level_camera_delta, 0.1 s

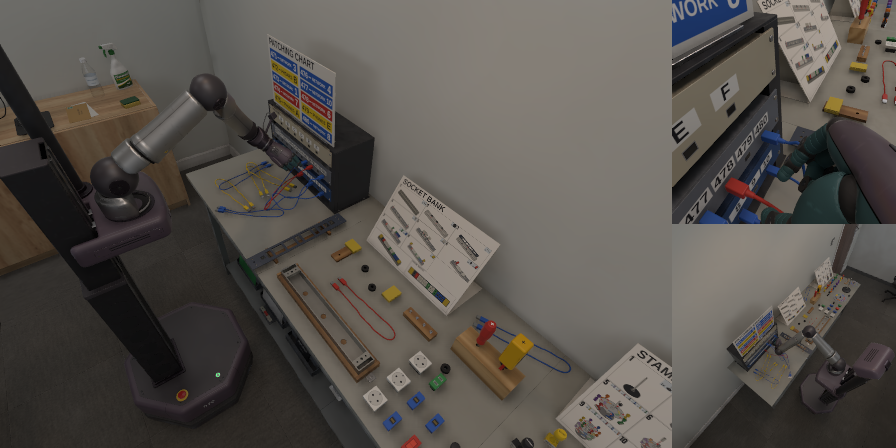R -143 862 1226, 44 80 41, 69 -1 -72, 15, tips 15 26 125, 15 68 125, 6 44 74, -10 40 65, -21 39 59. Base. Camera 1842, 2 70 71, 100 -2 0

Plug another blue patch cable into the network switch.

R491498494500477500501t500500500i500500500m500500500r500500500l500501500 B500500500
